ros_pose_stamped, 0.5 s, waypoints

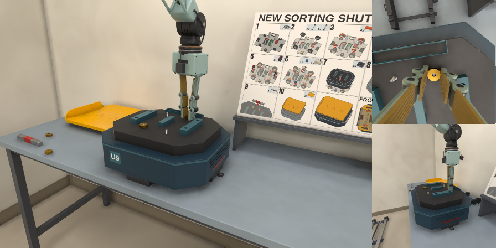R 948 -53 191, 0 0 -100, -30 -96 0, 28. Base. Camera 52 -495 510, 84 42 -34, 46 -89 3
pose: {position: {x: 0.9482, y: -0.0525, z: 0.1912}, orientation: {x: 0.989, y: -0.150, z: -0.002, w: 0.001}}
gripper: {position: 0.0284}
base: {forward: 0.0000, left: 0.0000, turn_left: 0.000}

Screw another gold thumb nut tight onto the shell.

pose: {position: {x: 0.9483, y: -0.0523, z: 0.1920}, orientation: {x: 0.987, y: -0.158, z: 0.000, w: 0.001}}
gripper: {position: 0.0128}
